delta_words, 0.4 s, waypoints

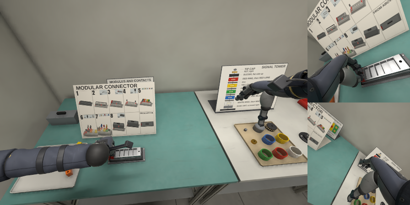R 326 317 310, 0 100 0, -10 0 99, 96, tips 15 -12 123, 21 106 124, 4 106 125, -13 107 122, -28 104 102. L -200 600 295, -1 100 -1, 31 -1 -95, 4, tips 18 -38 124, 23 -57 124, 6 -57 124, -10 -40 62, -21 -39 56. Base. Head -6 43. Camera 654, 0 68 73, 100 0 0

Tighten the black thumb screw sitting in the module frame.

R away 1 tipaway 0 L left 2 away 1 cw 46 tipright 1 close 4t498478491i499509496m499509496r500500496l500500497 B500500500
